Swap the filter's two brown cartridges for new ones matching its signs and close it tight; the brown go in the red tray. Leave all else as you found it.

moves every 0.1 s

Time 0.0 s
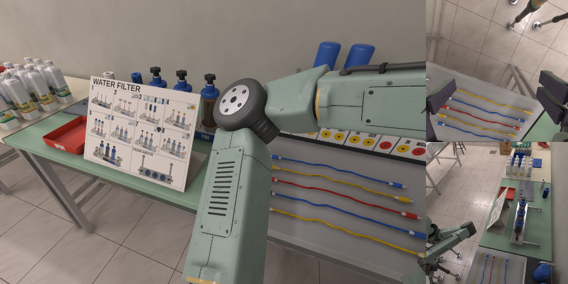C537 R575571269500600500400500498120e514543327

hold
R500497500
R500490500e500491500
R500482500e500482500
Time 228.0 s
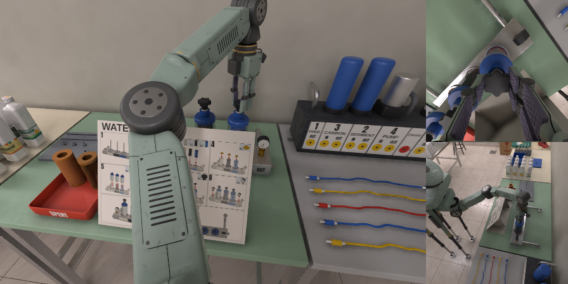C537 R520571395500600500553500415037e475544325

R500500499500559500500
R499500500500557500500
R499500500500555500500
R499500500500549500500
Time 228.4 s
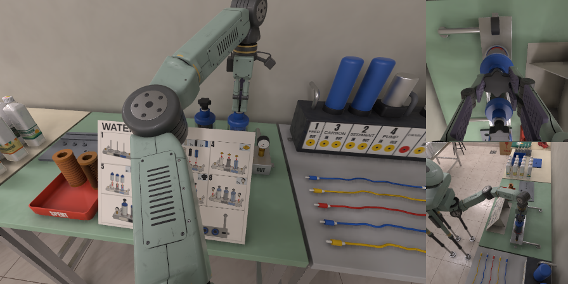C537 R520571395500600500474500403037e475546326

R499500500500540500500
R499500500500529500500
R499500500500518500500
R499500500500509500500
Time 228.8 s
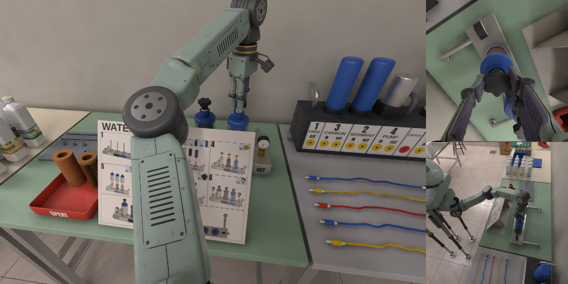C537 R520571395500600500442500419037e475546326

hold
hold
R499500500500502500515
hold
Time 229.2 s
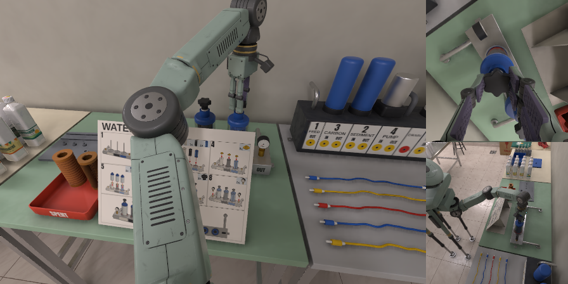C537 R520571395500600500440500420039e475546326

hold
hold
R501500500500500500500
hold
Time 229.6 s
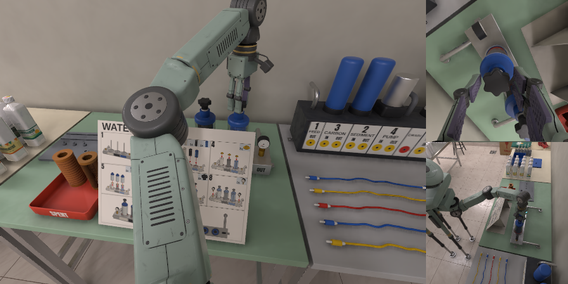C537 R520571395500600500440500420052e475546326

R500498500
R500486500
R500473498
R500465491503500500500
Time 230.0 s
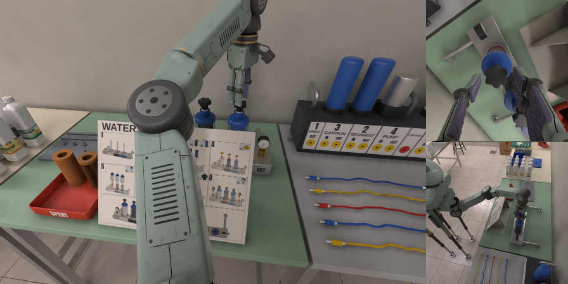C537 R520563395500600500440500420052e477543326

R498464483505500500523
R496470473508500499500e470481480
R495478467510500498500e459486476
R495485469509500499500
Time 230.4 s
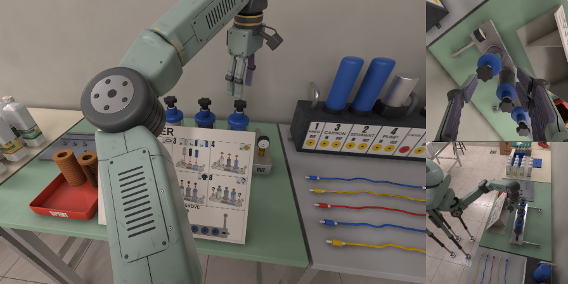C537 R518551383502599513440511421068e467536318

R497490477506500499500
R499495487503500499500
hold
hold
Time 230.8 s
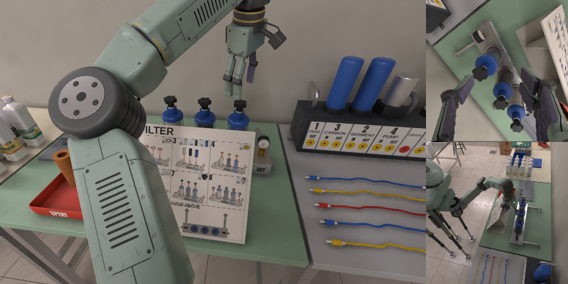C537 R518549378502598518440516421075e460534313

hold
hold
hold
hold
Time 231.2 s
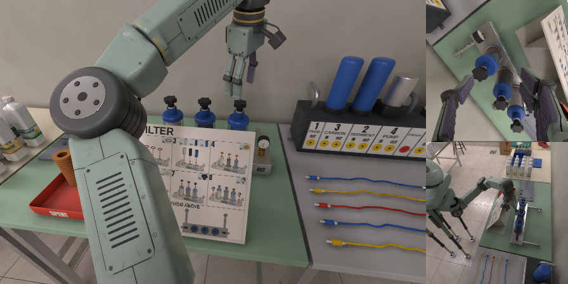C537 R518549378502598517440515421075e460534314

hold
hold
hold
hold
